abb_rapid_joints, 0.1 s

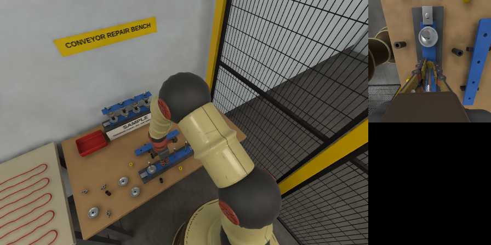R joints -18 18 38 102 0 23 -88, 484 153 46, -1 0 -100, 96 27 -1, 16. Torso joints 272. Base. Camera 51 171 937, 59 -19 -79, -30 -95 0
MoveAbsJ [-18.5,17.6,37.6,101.7,0.5,23.2,-87.5], vmax, fine, tool0;
g_MoveTo 15.6;
Set_torso [272.4];
Set_base [0.0,0.0,0.0];

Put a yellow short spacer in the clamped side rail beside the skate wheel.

MoveAbsJ [-18.4,18.1,38.0,101.5,0.5,22.4,-87.7], vmax, fine, tool0;
g_MoveTo 8.9;
Set_base [0.2,0.0,0.0];
